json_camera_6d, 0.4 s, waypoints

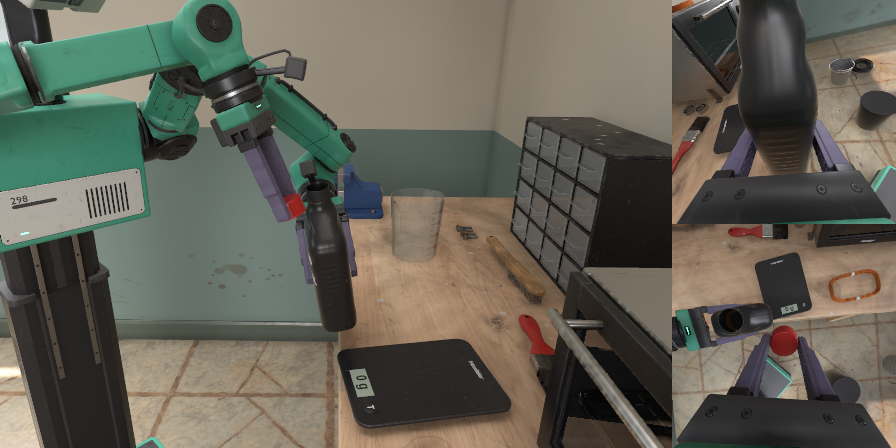R -65 -25 653, 37 87 31, -17 40 -90, 39. L -8 74 780, 15 75 -64, -99 17 -4, 57. Camera 491, 1 -93 -36
{"right": {"position": [-0.065, -0.025, 0.653], "rotation": [0.913, -0.281, -0.295, -0.170, 0.396, -0.903], "gripper": 0.039}, "left": {"position": [-0.008, 0.074, 0.780], "rotation": [-0.075, -0.637, -0.767, -0.985, 0.166, -0.041], "gripper": 0.057}}

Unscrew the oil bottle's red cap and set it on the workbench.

{"right": {"position": [-0.016, 0.072, 0.771], "rotation": [0.780, -0.606, -0.155, 0.129, 0.398, -0.909], "gripper": 0.029}, "left": {"position": [0.011, -0.003, 0.925], "rotation": [0.315, -0.502, -0.805, -0.875, 0.175, -0.451], "gripper": 0.047}}
